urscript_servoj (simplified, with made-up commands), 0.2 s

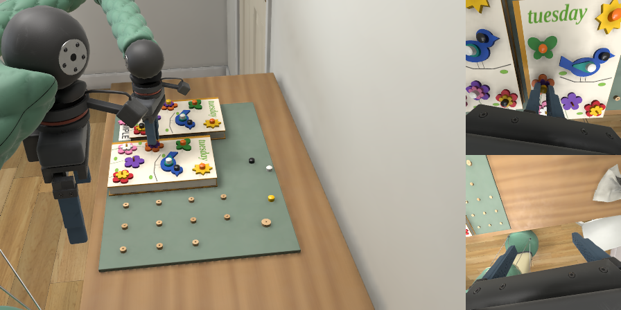R joints 148 79 -111 120 -61 115 -134, 494 -474 342, 0 0 -100, 0 -100 0, 110. L joints 108 44 -103 126 100 -82 60, 596 111 66, 0 0 -100, -34 -94 0, 13. Torso joints 446. Camera 595 -1037 775, 14 82 -56, 98 -18 -1
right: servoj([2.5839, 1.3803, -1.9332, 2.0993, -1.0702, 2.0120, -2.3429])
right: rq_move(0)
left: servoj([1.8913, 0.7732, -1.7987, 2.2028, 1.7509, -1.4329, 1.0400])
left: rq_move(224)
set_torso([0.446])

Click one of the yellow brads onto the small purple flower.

left: servoj([1.8871, 0.7728, -1.8009, 2.2042, 1.7445, -1.4301, 1.0417])
left: rq_move(254)
